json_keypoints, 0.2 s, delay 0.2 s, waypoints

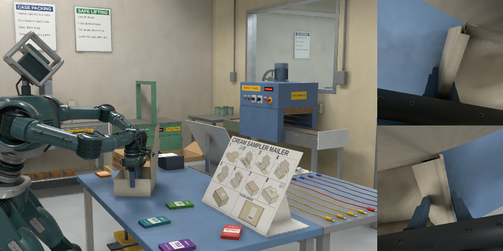R 473 -47 857, 1 5 -100, -10 -99 -5, 41. L 493 173 815, 0 0 -100, -11 -99 0, 9. Base. Camera 573 -1798 1327, 8 99 -13, 100 -8 -1
{"right": {"points": [472.1, -53.4, 977.0, 475.8, -16.6, 858.8, 469.9, -77.6, 855.5]}, "left": {"points": [493.4, 172.8, 935.0, 491.6, 158.3, 815.0, 494.7, 187.1, 815.0]}, "base": [0.0, 0.0, 0.000]}

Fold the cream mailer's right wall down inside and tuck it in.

{"right": {"points": [472.6, -50.0, 949.7, 475.6, -23.6, 829.5, 470.4, -78.3, 829.9]}, "left": {"points": [493.4, 173.0, 932.6, 491.9, 159.7, 812.7, 494.7, 185.8, 812.6]}, "base": [-0.1, -0.2, 0.000]}
